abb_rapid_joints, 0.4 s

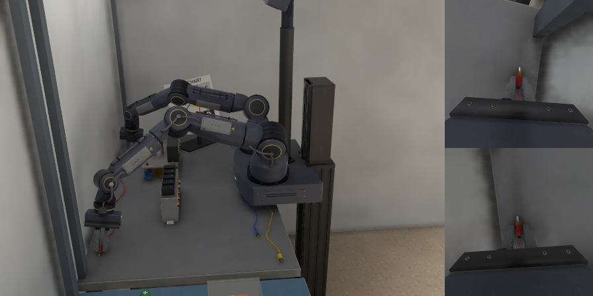R joints 1 76 -57 46 31 51 61, 661 -445 867, 15 -24 -96, -99 0 -15, 19. L joints -6 77 -61 53 35 49 63, 656 406 867, 15 25 -96, 99 1 16, 13. Torso joints 582. Base. Camera 319 1676 1715, -5 -92 -38, -100 7 -3
T_ROB_R: MoveAbsJ [0.8,75.8,-57.4,46.0,31.4,51.4,61.5], vmax, fine, tool0;
T_ROB_R: g_MoveTo 18.6;
T_ROB_L: MoveAbsJ [-6.1,76.6,-60.7,52.7,34.7,49.2,63.1], vmax, fine, tool0;
T_ROB_L: g_MoveTo 12.7;
Set_torso [581.9];
Set_base [0.0,0.0,0.0];

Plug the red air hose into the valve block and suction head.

T_ROB_R: MoveAbsJ [0.8,75.9,-57.4,46.0,31.3,51.3,61.5], vmax, fine, tool0;
T_ROB_R: g_MoveTo 0.0;
T_ROB_L: MoveAbsJ [-6.0,76.7,-60.7,52.7,34.7,49.2,63.1], vmax, fine, tool0;
T_ROB_L: g_MoveTo 0.0;
Set_base [0.1,0.0,0.0];
